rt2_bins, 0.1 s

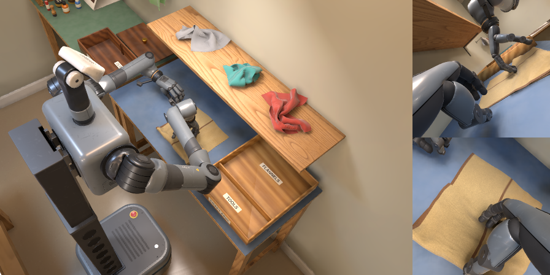R 455 57 883, -50 7 -87, 87 3 -49, 80, tips 16 -2 124, 28 95 125, 6 95 125, -17 95 121. L 552 239 885, 14 -61 -78, -18 76 -63, 26, tips 17 -26 123, 25 -68 125, 6 -68 124, -14 -68 121. Base. Camera -111 -728 2259, 39 42 -82, 78 -62 5

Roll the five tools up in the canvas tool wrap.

0 126 128 128 128 128 128 44 128 128 128 128 128 128 128 128 128 128 128 128 128 128 128 128 128 128 185 128 128 128 128 128 128 128 128 128 128 128 128 128 128 128
